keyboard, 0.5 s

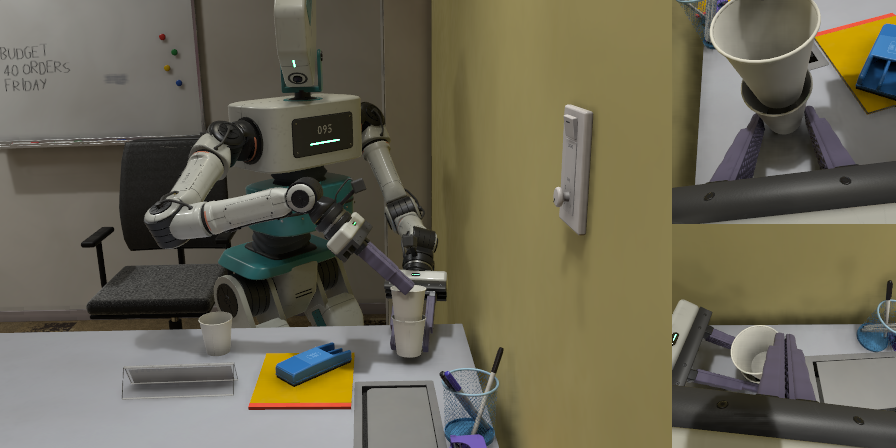R 116 466 1240, 72 67 -17, -23 0 -97, 1. L 126 602 1274, -18 58 -80, -97 0 23, 52. Camera 1381, -1 26 96, 100 4 0

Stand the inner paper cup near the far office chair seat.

R> d1 r20 w1 x1 L> x1
